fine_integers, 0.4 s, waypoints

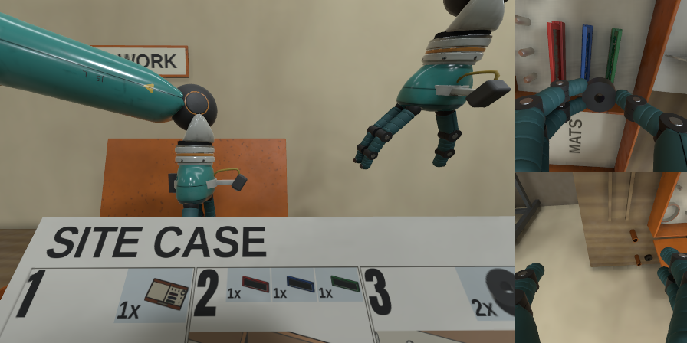R 520 -263 302, 42 2 -91, -1 100 1, 126, tips 0 -72 145, 12 71 147, -12 71 146. L 483 101 147, -1 0 -100, -100 -6 1, 28, tips 0 23 145, 12 -22 146, -12 -23 146. Base. Head 0 5. Camera 200 0 307, 100 0 -9, 0 -100 0
51960,-26276,30216,-126,27076,189,12575,0,-7193,14538,1152,7097,14682,-1151,7088,14645,48268,10057,14731,22859,-21428,-67,2821,0,2279,14511,1152,-2232,14644,-1151,-2274,14629,0,0,0,15,880

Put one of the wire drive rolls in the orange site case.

51878,-26366,30169,-128,27087,197,12602,0,-7204,14547,1152,7088,14689,-1152,7092,14649,48280,2057,11731,22560,-21806,-38,1362,0,1018,14119,1152,-1196,14367,-1151,-1234,14338,-49,46,-2,17,900
